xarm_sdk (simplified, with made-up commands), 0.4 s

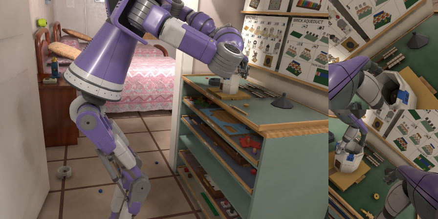R 526 -63 965, 0 1 -100, 98 18 0, 96, tips 15 -10 124, 23 105 125, 7 105 126, -10 40 66. L 621 131 932, 0 1 -100, -100 0 0, 94, tips 15 9 124, 23 -101 126, 6 -99 126, -10 -43 55. Base. Camera -155 -1138 1235, 28 89 -35, 96 -28 5
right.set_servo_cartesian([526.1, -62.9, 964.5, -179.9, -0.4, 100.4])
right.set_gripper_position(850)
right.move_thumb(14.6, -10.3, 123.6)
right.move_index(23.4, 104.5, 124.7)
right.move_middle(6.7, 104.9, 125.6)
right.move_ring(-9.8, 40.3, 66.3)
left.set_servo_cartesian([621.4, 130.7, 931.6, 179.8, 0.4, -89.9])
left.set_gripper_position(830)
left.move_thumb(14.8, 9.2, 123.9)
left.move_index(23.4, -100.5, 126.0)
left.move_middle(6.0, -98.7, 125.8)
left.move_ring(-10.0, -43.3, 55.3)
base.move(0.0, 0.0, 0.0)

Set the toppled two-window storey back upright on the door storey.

right.set_servo_cartesian([526.1, -62.8, 964.5, -179.9, -0.4, 100.4])
right.move_thumb(14.6, -9.9, 123.9)
right.move_middle(6.7, 104.5, 125.7)
left.set_servo_cartesian([621.4, 130.4, 929.4, 179.7, 0.3, -89.9])
left.set_gripper_position(694)
left.move_thumb(14.7, -6.1, 127.1)
left.move_index(22.9, -92.8, 127.7)
left.move_middle(6.5, -91.2, 125.5)
left.move_ring(-10.0, -42.9, 55.7)
